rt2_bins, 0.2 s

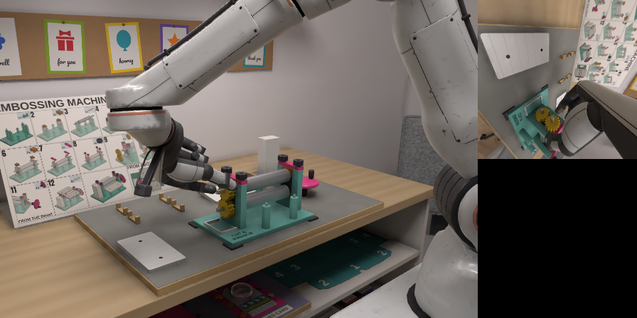R 517 136 122, -17 -86 -48, 93 1 -36, 32, tips 22 29 177, 22 104 179, 9 61 105, -14 57 94, -30 55 84. Base. Camera -160 634 415, 75 -61 -27, -63 -78 2

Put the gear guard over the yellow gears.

0 126 137 156 128 128 128 194 128 128 128 128 128 128 128 128 128 128 128 128 128 128 128 128 128 128
